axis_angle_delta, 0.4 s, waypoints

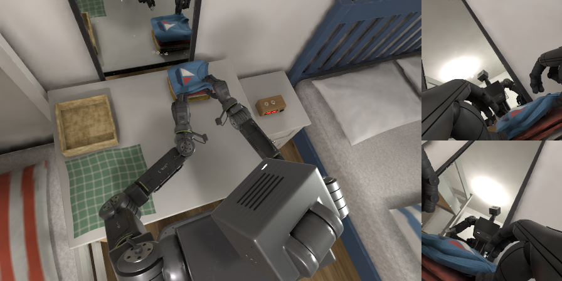R 632 -165 895, 79 36 -50, 53 1 85, 29, tips 13 19 104, 20 60 105, 5 60 105, -8 34 55, -18 33 50. L 581 -59 900, 81 -32 -50, -53 -1 -85, 28, tips 13 -19 104, 20 -60 105, 5 -60 105, -8 -34 55, -18 -32 50. Base. Camera 99 155 1748, 32 -27 -91, -36 -92 15

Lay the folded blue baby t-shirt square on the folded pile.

right position: -4.6 -1.2 0.8; rotation: -0.04 0.81 0.58 0.9; gripper: 2.9; thumb: 0.0 -0.1 0.0; index: 0.0 0.0 0.0; middle: 0.0 0.0 0.0; ring: 0.0 0.0 0.0; little: 0.0 0.0 0.0
left position: 0.0 0.1 0.2; rotation: 0.16 0.99 0.01 1.2; gripper: 2.9; thumb: 0.0 0.0 0.0; index: 0.0 0.0 0.0; middle: 0.0 0.0 0.0; ring: 0.0 0.0 0.0; little: 0.1 0.0 0.0
